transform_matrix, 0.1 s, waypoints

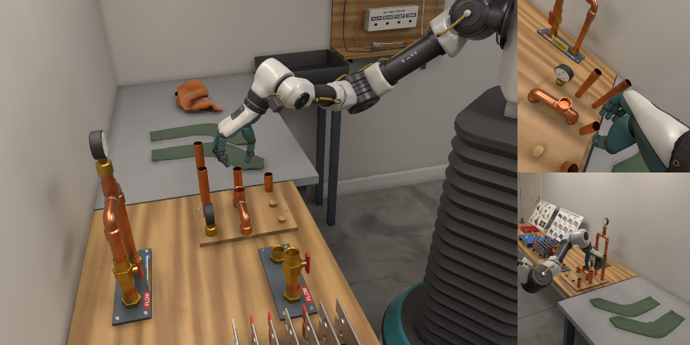R 500 -533 919, -1 0 -100, 81 -58 -1, 37, tips 15 21 125, 21 72 125, 4 73 126, -13 73 121, -28 76 110. Base. Camera 1144 163 1447, -62 -60 -52, -68 74 -4
matrix: 0.584 0.811 -0.007 0.500 0.811 -0.584 -0.001 -0.533 -0.005 -0.005 -1.000 0.919; gripper: 0.037; thumb: 0.015 0.021 0.125; index: 0.021 0.072 0.125; middle: 0.004 0.073 0.126; ring: -0.013 0.073 0.121; little: -0.028 0.076 0.110
base: 0.000 0.000 0.000

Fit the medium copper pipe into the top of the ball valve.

matrix: 0.579 0.815 -0.007 0.500 0.815 -0.579 -0.001 -0.532 -0.005 -0.005 -1.000 0.896; gripper: 0.030; thumb: 0.015 0.024 0.124; index: 0.021 0.071 0.125; middle: 0.004 0.071 0.125; ring: -0.013 0.071 0.121; little: -0.028 0.074 0.110
base: 0.000 0.000 0.001
